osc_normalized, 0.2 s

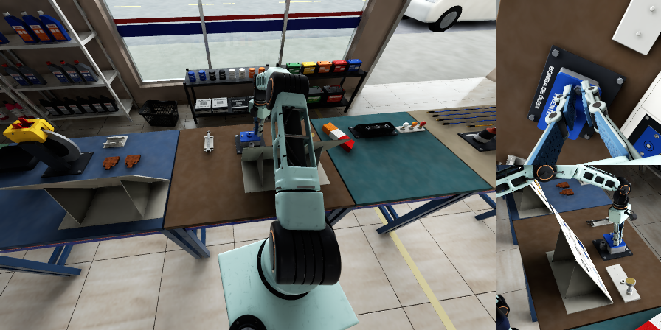R 676 -149 77, -1 1 -100, -87 -49 0, 12. Camera -9 114 725, 58 -17 -79, -29 -96 0

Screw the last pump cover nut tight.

[-0.005, 0.002, -0.001, -0.015, 0.001, -0.706, 1.00]
